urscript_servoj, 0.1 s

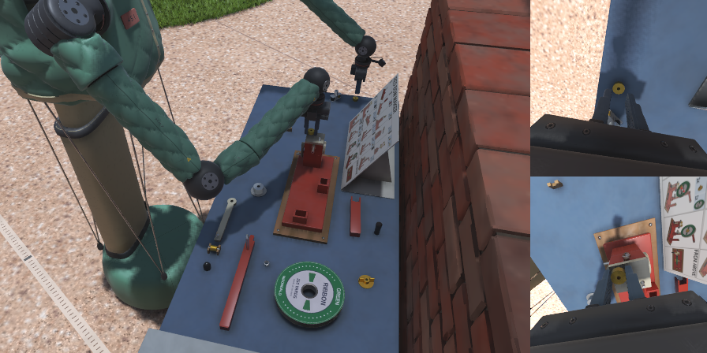R joints 39 10 -55 95 38 -108 150, 700 103 169, -1 -1 -100, 100 -2 -1, 23. L joints 75 51 -111 63 96 -57 13, 853 587 64, 0 0 -100, -1 -100 0, 25. Torso joints 869. Base. Camera 800 -1126 1131, -15 70 -70, 98 22 0
servoj([0.6830, 0.1721, -0.9596, 1.6526, 0.6719, -1.8916, 2.6241]) # right
rq_move(201) # right
servoj([1.3101, 0.8824, -1.9299, 1.1042, 1.6682, -0.9922, 0.2205]) # left
rq_move(197) # left
set_torso([0.869])
set_base([0.000, 0.000, 0.0000])

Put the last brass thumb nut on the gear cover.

servoj([0.6400, 0.1414, -0.9000, 1.6528, 0.6037, -1.9203, 2.8707]) # right
rq_move(210) # right
servoj([1.3105, 0.8815, -1.9300, 1.1037, 1.6682, -0.9932, 0.2207]) # left
set_base([0.000, 0.000, -0.0005])
